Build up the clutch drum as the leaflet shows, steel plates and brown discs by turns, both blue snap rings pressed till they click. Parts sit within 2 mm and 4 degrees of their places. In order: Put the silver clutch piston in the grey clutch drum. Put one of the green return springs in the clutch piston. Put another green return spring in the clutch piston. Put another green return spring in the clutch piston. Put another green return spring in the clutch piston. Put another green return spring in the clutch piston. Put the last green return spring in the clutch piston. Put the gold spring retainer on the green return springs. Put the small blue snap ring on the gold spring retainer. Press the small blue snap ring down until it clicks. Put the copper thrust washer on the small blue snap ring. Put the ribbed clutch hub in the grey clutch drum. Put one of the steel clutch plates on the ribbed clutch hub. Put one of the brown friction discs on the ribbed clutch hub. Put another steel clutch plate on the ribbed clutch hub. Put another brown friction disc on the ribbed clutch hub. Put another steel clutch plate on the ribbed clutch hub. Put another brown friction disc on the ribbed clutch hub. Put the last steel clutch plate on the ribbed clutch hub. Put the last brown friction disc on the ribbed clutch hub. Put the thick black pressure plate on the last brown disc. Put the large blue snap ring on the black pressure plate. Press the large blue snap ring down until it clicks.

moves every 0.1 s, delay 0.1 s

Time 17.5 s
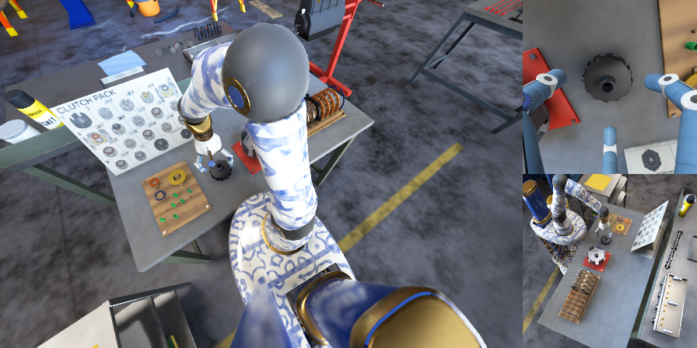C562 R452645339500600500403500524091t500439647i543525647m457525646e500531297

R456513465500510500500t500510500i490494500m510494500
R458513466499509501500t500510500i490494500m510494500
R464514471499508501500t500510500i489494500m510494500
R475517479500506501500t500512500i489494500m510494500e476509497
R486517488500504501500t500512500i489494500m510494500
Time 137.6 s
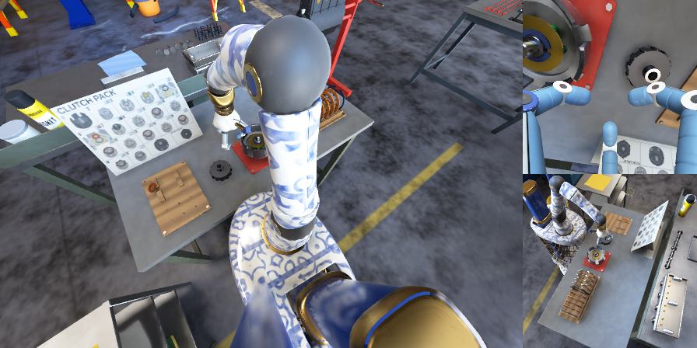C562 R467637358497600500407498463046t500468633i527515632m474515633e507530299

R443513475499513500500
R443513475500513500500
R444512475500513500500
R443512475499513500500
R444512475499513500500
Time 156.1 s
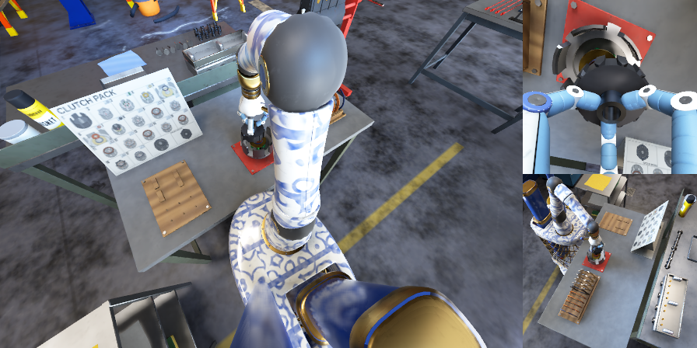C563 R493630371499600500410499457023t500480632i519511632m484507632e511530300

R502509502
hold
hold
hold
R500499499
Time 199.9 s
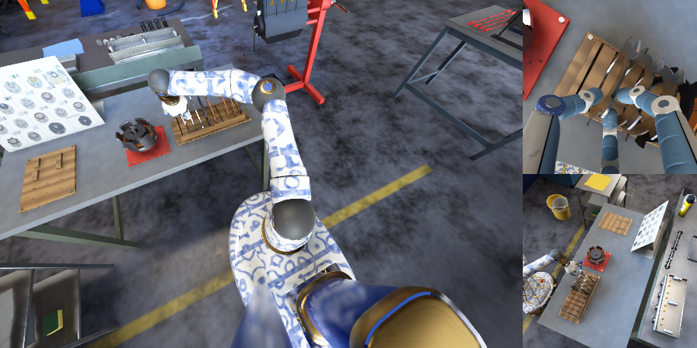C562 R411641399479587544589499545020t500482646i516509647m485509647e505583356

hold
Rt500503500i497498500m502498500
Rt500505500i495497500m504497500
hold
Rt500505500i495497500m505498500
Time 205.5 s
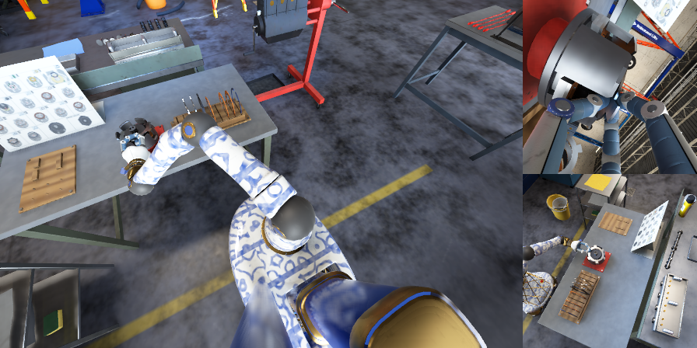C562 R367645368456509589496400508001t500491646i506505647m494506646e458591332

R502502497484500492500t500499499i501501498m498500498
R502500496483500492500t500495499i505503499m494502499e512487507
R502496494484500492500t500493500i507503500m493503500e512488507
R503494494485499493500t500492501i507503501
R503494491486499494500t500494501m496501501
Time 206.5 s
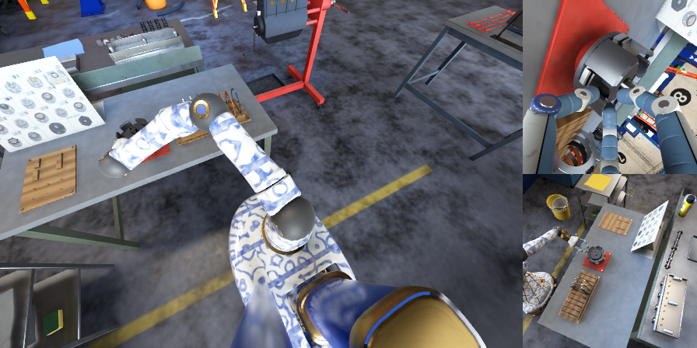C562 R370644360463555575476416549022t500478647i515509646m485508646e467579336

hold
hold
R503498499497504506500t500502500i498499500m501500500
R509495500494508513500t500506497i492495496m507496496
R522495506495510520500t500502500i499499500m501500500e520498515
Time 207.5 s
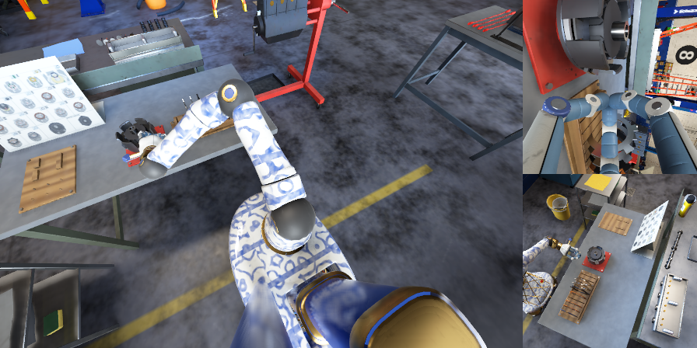C562 R391641367455537581534423554002t500490644i507504643m493504643e483578346

R552498527495513526500e543510520
R552498530491514523500i502502500e547508517
R552496533486514520500i501501500m499501500e555504513
R551495535482513516500e562500508
R550495536479512512500e565495501
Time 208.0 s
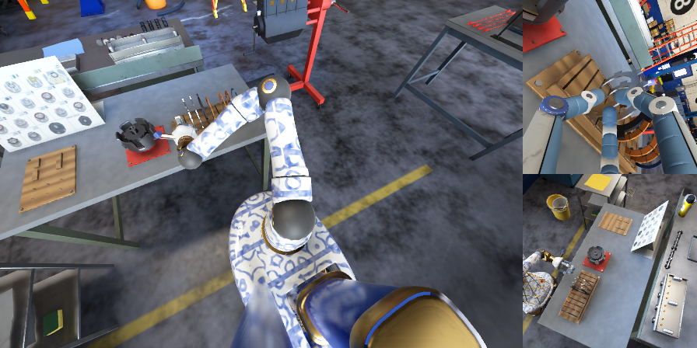C562 R419640383461533586574455551015t500484647i513508647m487508647e509582356

R549495538475511509500e566493494
R547495538473510507500e562494490
R544495536473508506500e552496487
R536495530477507505500e539497488
R526495523483505504500e525498491
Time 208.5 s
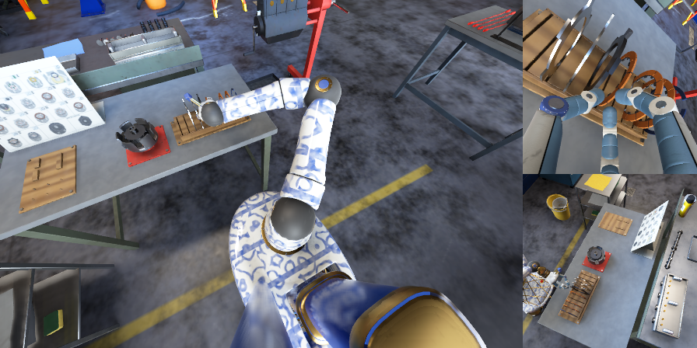C562 R444639402469564570587490548016t500484647i513508647m486508647e541579353

R514497513490502502500e512500496
Re504501499
hold
hold
hold
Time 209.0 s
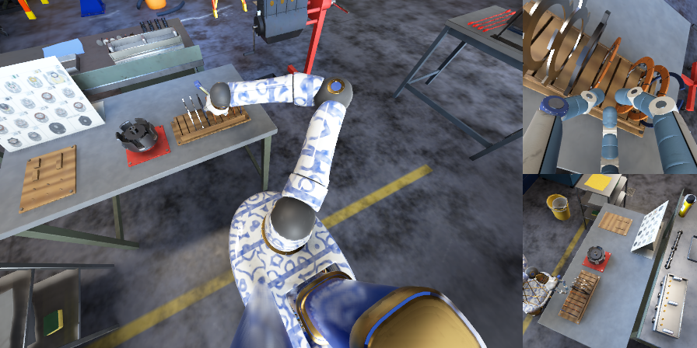C562 R449638406469572562589498546016t500484647i513508647m486508647e548579350

hold
R500501500
hold
hold
R500500500
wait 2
R498504503498496504500
R496507506495492509500
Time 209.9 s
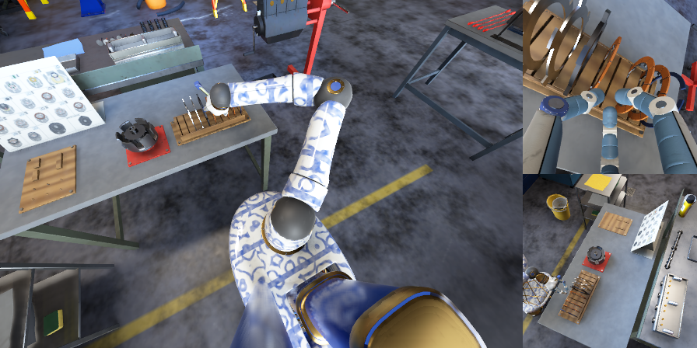C562 R449638406468572562589499546016t500484647i513508647m486508647e548579350

R495509508494490511500
R493510509495490510500
R491513510497493506500
R490514511499497503500e495517507
R493510507e496512505
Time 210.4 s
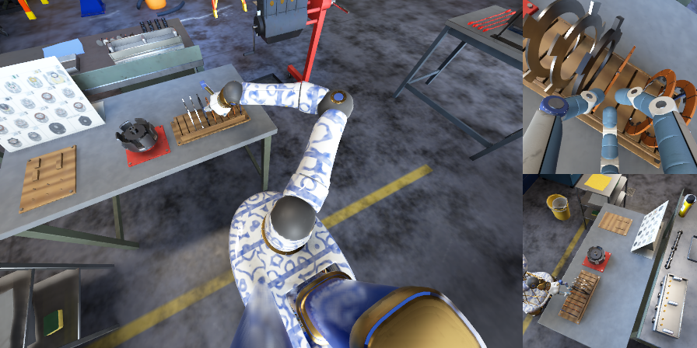C563 R444645410450571550580516558016t500484647i513508647m486508647e553589352

hold
hold
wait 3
R500499500
R499499500
hold
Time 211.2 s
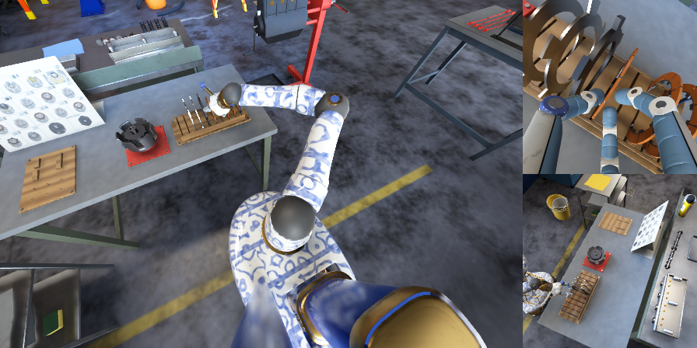C562 R443646412449570550580516558016t500484647i513508647m486508647e552592353

R500499500
hold
hold
Rt500506500i496497500m504497500
hold
Rt500506500i495497500m504497500
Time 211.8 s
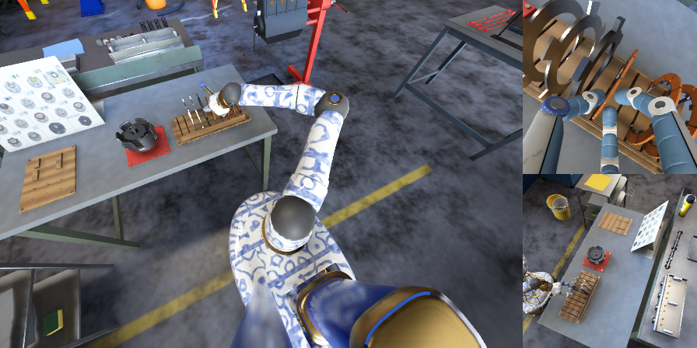C562 R443646412449570550580516558011t500487647i512507647m488507647e552592353

Rt500502500i495497500m505498500
Rt500501499i495497499m501500499
Ri494496499m500500499
Rt500517491i482489487m518489488
Rt500531480i468481469m533481471
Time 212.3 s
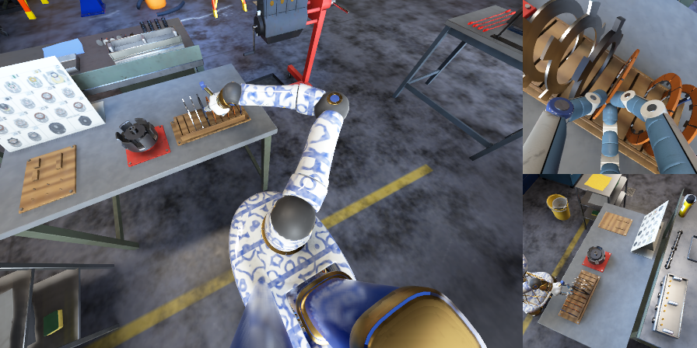C562 R443646412449570550580516558004t500488647i506505647m491505646e552592353

Rt500538469i461476451m540477454
Ri462477453
R499500499501503497500m537477455
R497500497504509491500
R497500497505511490500
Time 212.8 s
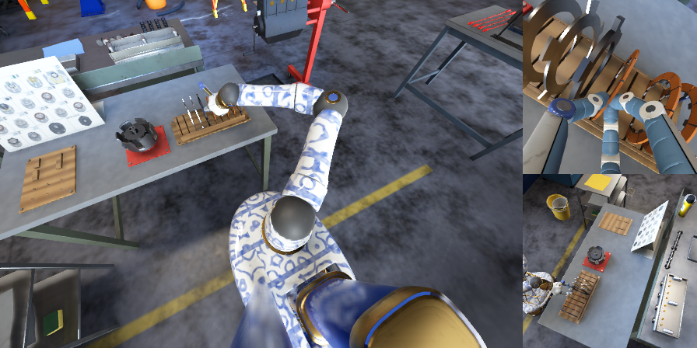C562 R443646411454571553582512555000t500492646i504504646m495504645e551591353

hold
Rt500535471m535477457
hold
hold
hold
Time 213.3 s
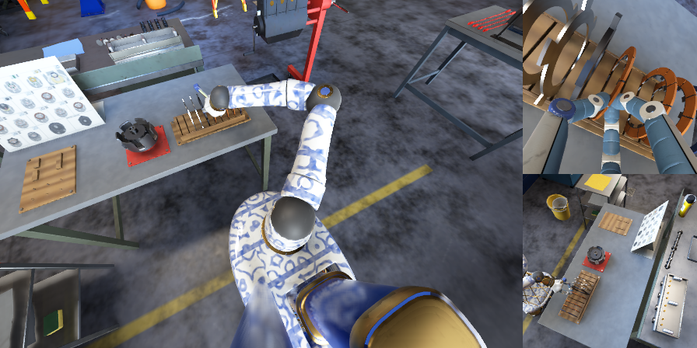C562 R442646411463572559587504549000t500492645i504504646m497505644e544587354

R500490499501502498500
R499480499502503497500e493488498
R499475499502503496500
R499474499504501495500
R497467498510495493500
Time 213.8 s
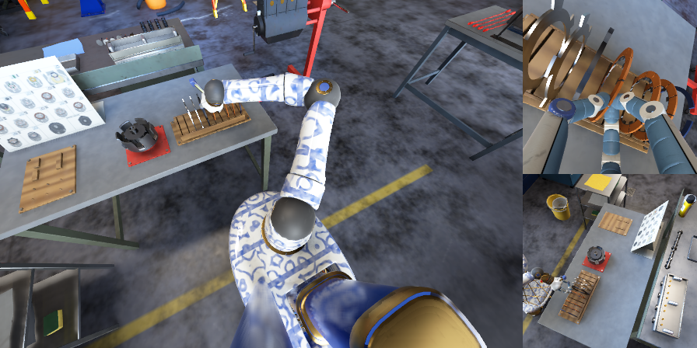C563 R442638411469572562589499546000t500493645i503505645m497505644e542582353

R495459496515489490500e498475489
R494454494519485487500e499473487
R491454493522483485500e498471485
R484462489524483483500e491473487
R477474484524485482500e482479491
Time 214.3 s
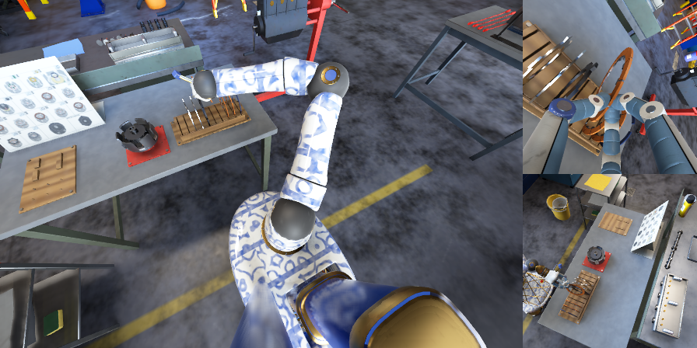C562 R439616409466557575572465559000t500493645i503505645m497505644e540569347

R468488479524487482500e470485496
R462499476525489482500e459490499
R458506474525490482500e450495502
R455509472525490481500e445500502
R452512470523491482500e442506501
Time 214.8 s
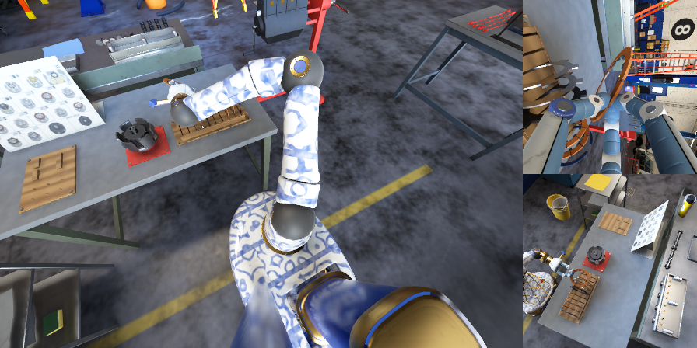C562 R420612398463532587539420546000t500493645i504505645m497505644e523561345

R449515469522491483500e438512498
R447517469519493485500e439517496
R447519470515495487500e441522494
R447521471510496489500e443525490
R447522472507497491500e446527487
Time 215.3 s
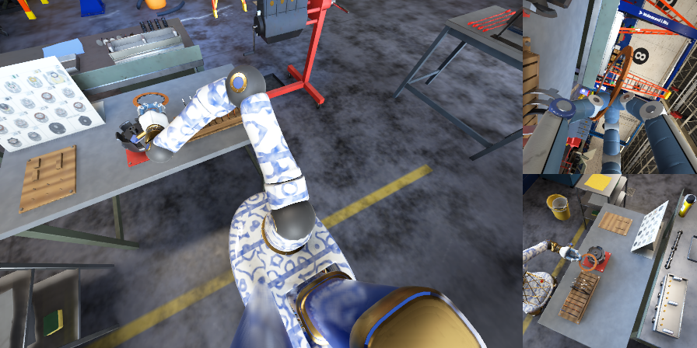C563 R389621380457512589507402516000t500493645i504504646m497505644e485571343

R449523473505498492500e449529483
R452524474504499493500e454530481
R463525480502499496500
R476524487501499498500
R490515495
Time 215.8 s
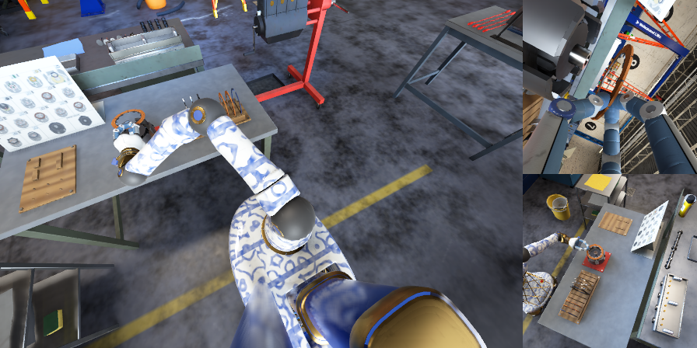C562 R369633369456510589496400509000t500493645i504504645m497505644e465584336

R497505498
R501500500500500500500
hold
R500500501499500499500
R500504499497500498500
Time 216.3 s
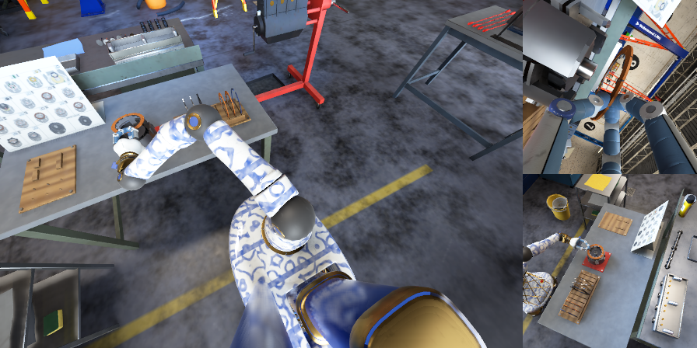C562 R367635368456510589496400509000t500493645i503505645m497505644e462587334

R499508498494500496500
R499512498495500496500
R500513499
R500514500
R500513500
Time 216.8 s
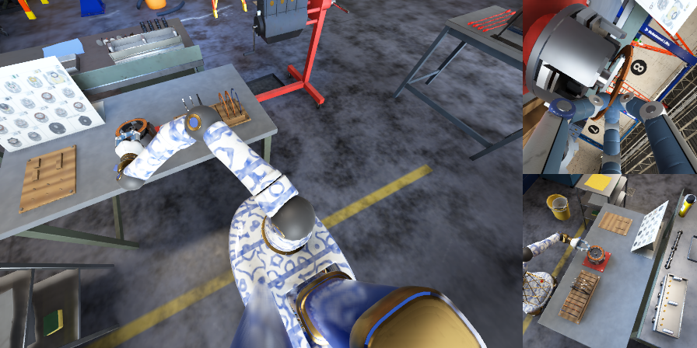C562 R367641367457518589491402515000t500493645i504505645m497505644e461588334

R501512499
R501510498
R500506498
hold
hold
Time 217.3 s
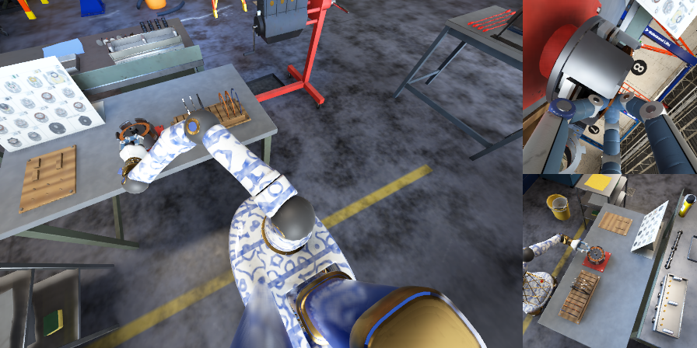C562 R367646367457517589491402515000t500493645i504504645m497505644e460591334

R501499500i463476454
R501499500499500500500t500528480i469480468m529481470
R500499500498500499500t500510494i487492491m512492492
R500499500496500499500t500499500i499500500m500501500
R500499500494500498500t500499500i500500499m499500500e506498505
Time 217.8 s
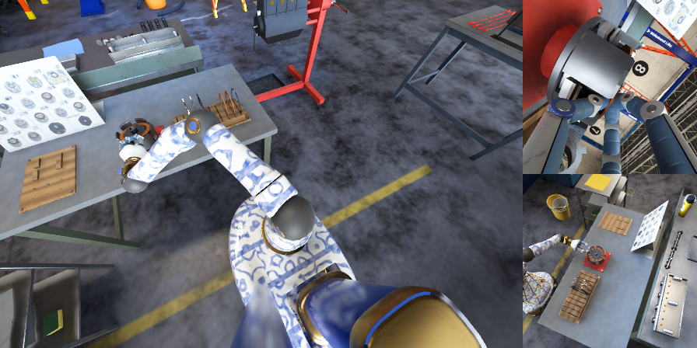C562 R367646367457520588490402517000t500492646i505505646m497505644e460591334

R500499500492499497500t500499499i501500499m498500499
R500500501488500495500t500499499i500500498m499500499
R500499501484500493500t500496499i504503499m496502500
R501499501481500491500t500493500i507503500m493503501
R501499502479499490500t500492501m493502502
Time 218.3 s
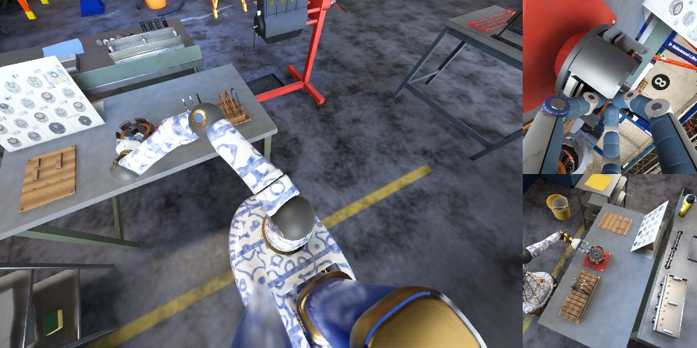C562 R367647367460542582481409537008t500486645i509507646m493507644e464588336

R501499500479499490500t500493501i505501501m494501502
R501499500479500490500e503502504
R501498500479500490500t500498500m498501501
R501496501480499491500t500501500m498501500
R501491499t500504500
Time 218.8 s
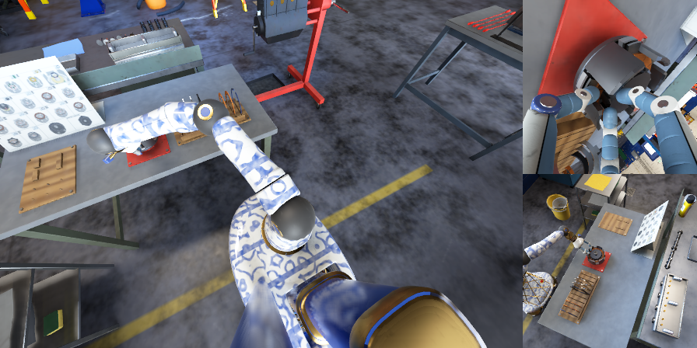C563 R368648367472576559467435568021t500478647i515509646m486509646e467586338

R501487497499500500500m499500500
R504485491507500503500
R507487488510500505500
R506492491507500504500
R502497496
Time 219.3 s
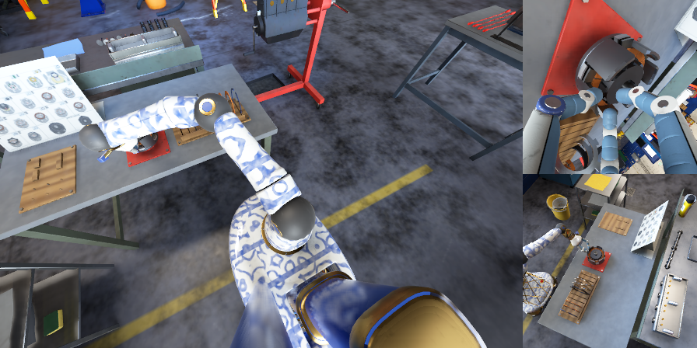C562 R369641363469573561468432565020t500482647i515509647m484509646e468582338

hold
hold
R503497500497506503500
R507495501493512507500
R517494507489518511500
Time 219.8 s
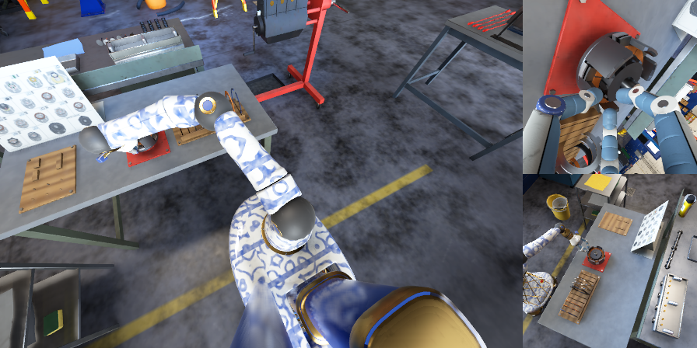C562 R370640363470573561474432569020t500482647i515509647m484509646e469581338

R527493514487521512500e523498516
R536492520486523512500
R539493523486523512500
R539493524486523513500
R539493526486524513500e537498517
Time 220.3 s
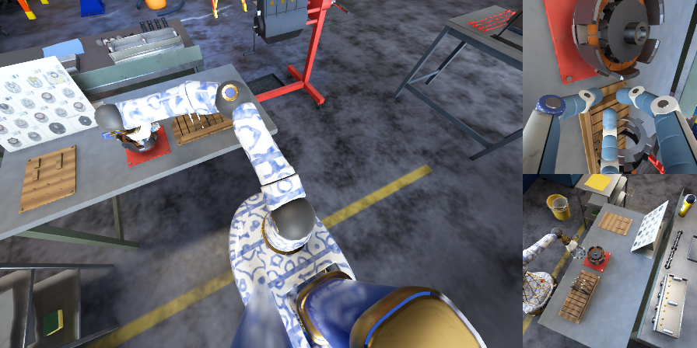C562 R387637371475581554519450584020t500482647i515509647m484509646e482578345

R539493527487525512500e536501515
R537494528489525512500
R536494529490525513500
R535493529490525513500
R535493529491525512500
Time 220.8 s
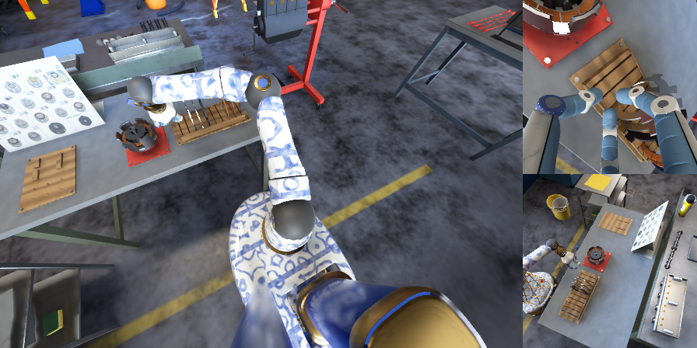C562 R407634386478586546565478573020t500482647i515509647m484509646e501578353

R533494528492524511500e527502505
R526495523494520510500e522504504
R520497518495515507500e516503503
R511498510497508504500
hold
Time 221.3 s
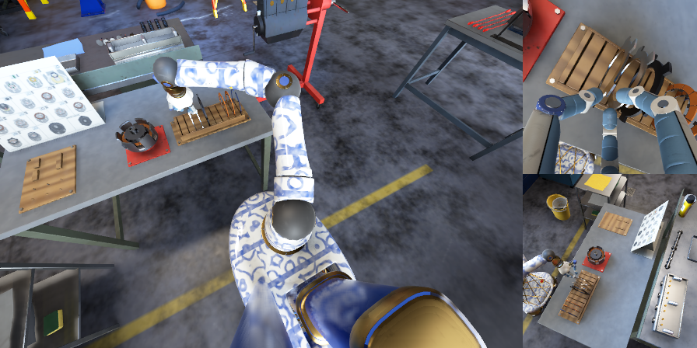C562 R421631398479588543589499546020t500482647i515509647m484509646e514579355

hold
hold
R497510504501500499500
R494520509
R493523511
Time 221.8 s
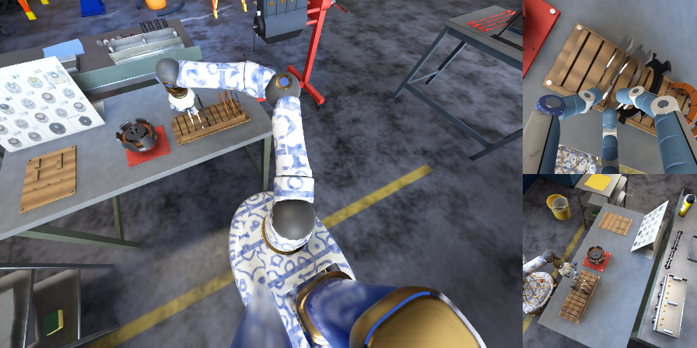C562 R420634399479587544589498545020t500482647i515509647m484509646e514579356

R495519510501500500500
R497511506
R499504502
hold
hold
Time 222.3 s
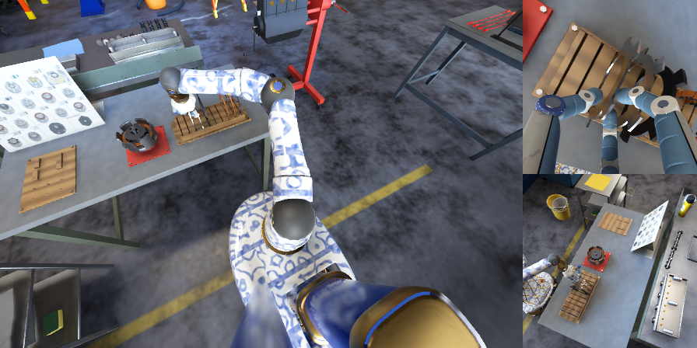C562 R418641403480587545589498545020t500482647i515509647m484509646e512583357

Rt500503500i498499500m502499500
Rt500505500i496498500m504498500
Rt500505500m504498500
Rt500505500i496497500m504498500
Rt500505500i496497500m504498500
Rt500505500i496497500m504497500
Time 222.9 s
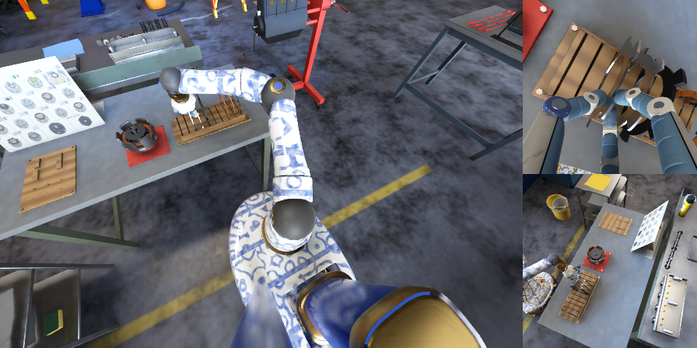C562 R418641403480587545589498545010t500487647i511507647m488507647e512583357

Rt500500499i495497500m504497500
Rt500499500i494497500m500499500
Rt500509496i491494494m509495495
Rt500524486i474485478m526485479
Rt500535474i464478458m538478460
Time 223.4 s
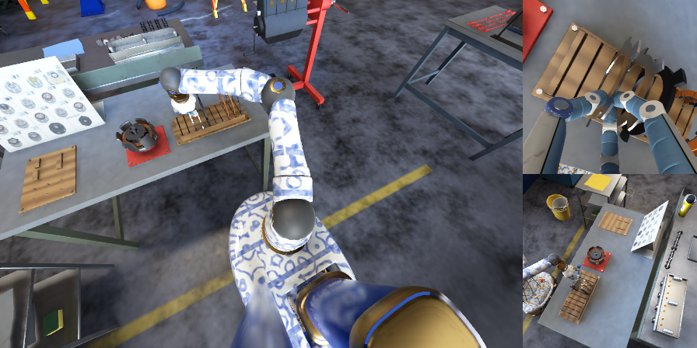C562 R418641403480587545589498545003t500489647i506504647m492505647e512583357

Rt500537470i462476452m539477454
Rm538477455
R500499500t500535471i463477454
hold
hold
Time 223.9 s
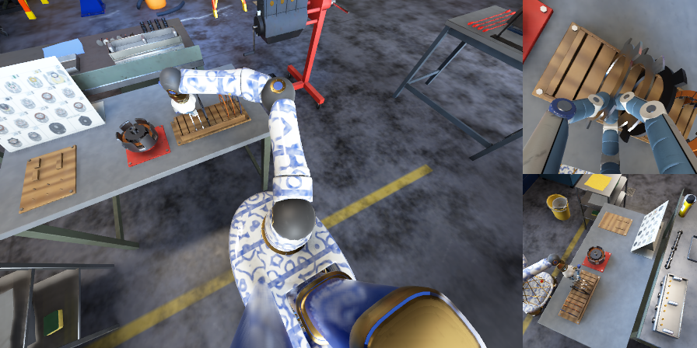C562 R418641403479587545589498545000t500492646i504504645m495504645e512583357

R500490500
R500480499
R500476498501499500500e499492497
R499477498502497499500m537477456
R495479495506491496500
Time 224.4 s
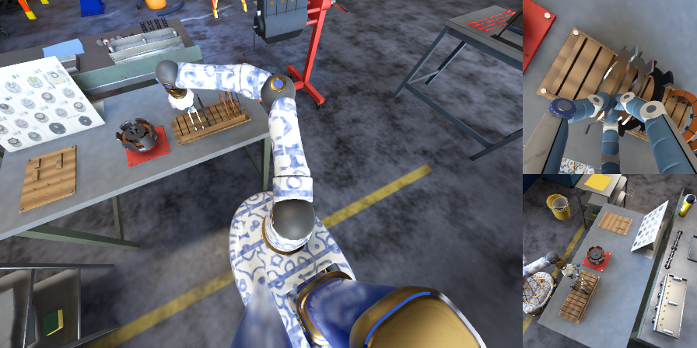C562 R418635402479587545589498546000t500492645i504505645m495504645e512581356

R490481489511484493500
R483486483514479490500
R478490480515477488500
R474494477515476486500e482492493
R471497476516476485500e478495493
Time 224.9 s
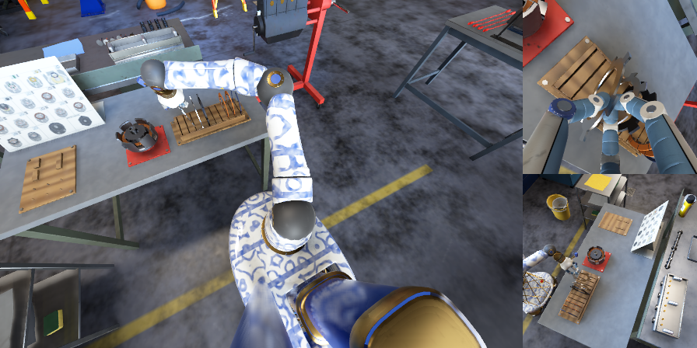C563 R410626395476580555566472569000t500492645i504505645m495504645e506574352

R470500476517476485500
R470500476517478485500
R469502475520480486500
R467504475523482488500e469498487
R467506476526485490500e466502487
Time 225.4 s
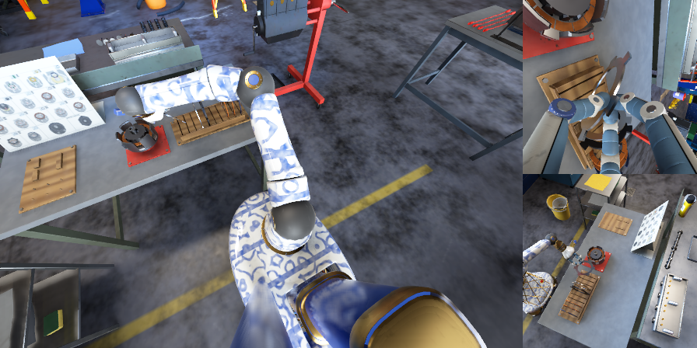C563 R395626384472569567527439574000t500492645i503505645m495504645e495571347

R468508478528488491500e463505485
R468510480529490493500e460510483
R469511481530492495500e458517482
R470511483531493497500
R471512483530494498500
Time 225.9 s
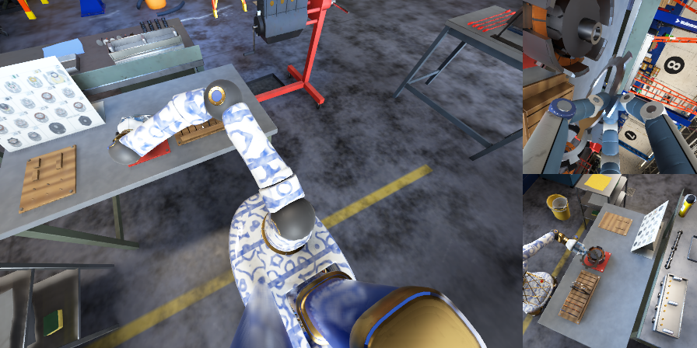C562 R378629374463534586502407537000t500493645i503505645m494504645e475575339

R477516487524495499500
R485518491516497499500
R493512496509498499500
hold
R501500500
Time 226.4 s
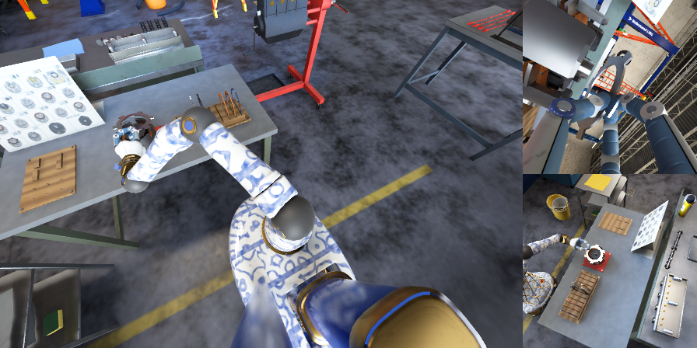C563 R367636367456502590497400500000t500493645i503505645m494504645e459587331

hold
hold
hold
R501500500500496500500
R502500500500492499500
